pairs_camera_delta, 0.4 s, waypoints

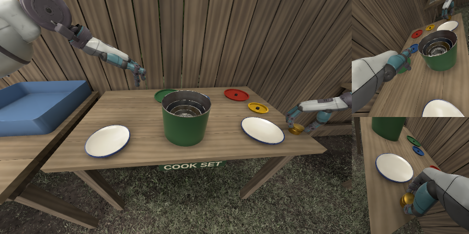R 602 42 580, -1 77 63, -76 -42 50, 37, tips 20 23 153, 33 80 155, 9 80 154. L -211 -127 473, -1 77 63, -72 44 -54, 0, tips 73 -128 91, 30 -112 155, 6 -160 147. Base. Head -4 39. Camera 440, 0 -78 -63

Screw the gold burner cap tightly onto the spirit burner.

R: position x=+2 y=+2 z=+4 rotation rx=+0.6 ry=+26.0 rz=+21.1 grip=-15 thumb thumb_x=+3 thumb_y=+26 thumb_z=-6 index index_x=-2 index_y=-13 index_z=-4 middle middle_x=+0 middle_y=-11 middle_z=-4 | L: position x=+0 y=+0 z=+1 rotation rx=+0.0 ry=-0.1 rz=+0.1 thumb thumb_x=+0 thumb_y=+0 thumb_z=+0 index index_x=+0 index_y=+0 index_z=+0 middle middle_x=+0 middle_y=+0 middle_z=+0 | base forward=+0 left=+0 turn_left=+0.0
